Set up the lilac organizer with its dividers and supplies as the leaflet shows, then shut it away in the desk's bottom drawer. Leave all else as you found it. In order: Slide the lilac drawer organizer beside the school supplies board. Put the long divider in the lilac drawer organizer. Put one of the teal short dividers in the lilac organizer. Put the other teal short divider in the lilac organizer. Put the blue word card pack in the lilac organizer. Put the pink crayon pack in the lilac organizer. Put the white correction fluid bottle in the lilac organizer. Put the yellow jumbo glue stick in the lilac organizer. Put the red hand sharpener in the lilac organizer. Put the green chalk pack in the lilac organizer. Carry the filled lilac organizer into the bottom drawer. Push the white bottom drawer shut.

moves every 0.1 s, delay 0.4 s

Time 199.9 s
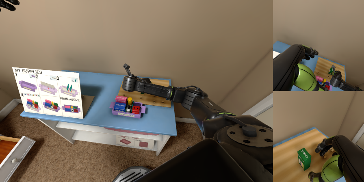C548 R505633380488586549594494533050t515514625i524579626m506579626r490540565l478539560e560598323 L434512316575563522537488408096t515512623i521394624m504394625r487393622l472396602e377540248 E475548

R502499504
hold
R501499499500500500500
hold
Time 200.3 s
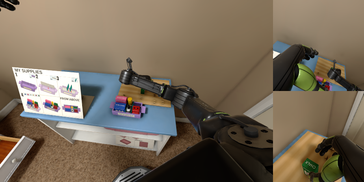C548 R507633389498582557600499506050t515514625i524579626m506579626r490540566l478539560e551599324 L434512316575562522537488408096t515512623i521394624m504394625r487393622l472396602e377540247 E475548

hold
R500505501500504500500
R499512502500509501500
R499520504500512501500
R499524506500513501500
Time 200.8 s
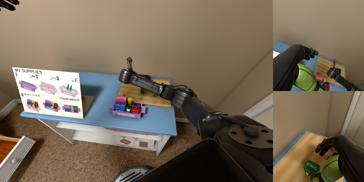C548 R508633389498582557600500504050t515514625i524579626m506579626r490540566l478539560e549599324 L434512316575562522537488408096t515512623i521394624m504394625r487393622l472396602e377540248 E475548

R500520506500509500500
R501514505501504500500
R502506503
hold
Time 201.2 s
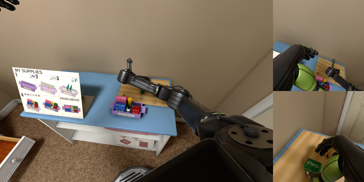C548 R507638391504582557600500492050t515514625i524579626m506579626r490540566l478539560e543600324 L434512316575562522537488408096t515512623i521394624m504394625r487393622l472396602e377540248 E475548

R501499499
hold
hold
hold
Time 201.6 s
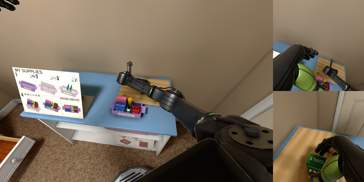C548 R508645393509582557599501484050t515514625i524579626m506579626r490540566l478539560e537601322 L434512316575562522537488408096t515512623i521394624m504394625r487393622l472396602e378540247 E475548

Rt500505500i500495500m500494500
hold
Rt500505500i500495500m500494500
Rt500505500i500494500m500494500
Rt500505500i500494500m500494500
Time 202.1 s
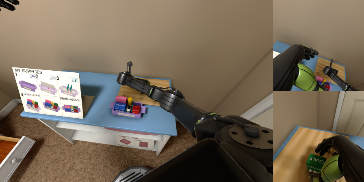C548 R508646393509582557599501484050t515514625i524579626m506579626r490540566l478539560e537601323 L434512316575562522537488408096t515512623i521394624m504394625r487393622l472396602e377540247 E475548

Rt500505500i500494500m500494500
Rt500505500i500494500m500494500
Rt500505500i500494500m500494500
Rt500505500i500494500m500499500
